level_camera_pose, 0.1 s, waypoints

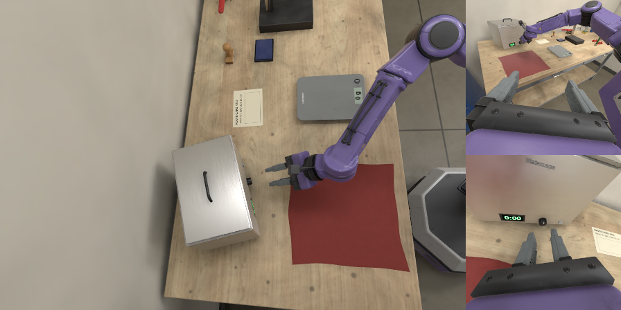R -51 854 261, -82 57 6, -20 -39 90, 31. L 543 686 23, -74 32 59, 64 8 76, 94. Camera 937, -18 92 36, 98 19 0
R487713315418557506480461590031 L636671256426532559564508576094

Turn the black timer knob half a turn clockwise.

R482718315417554513481450585031
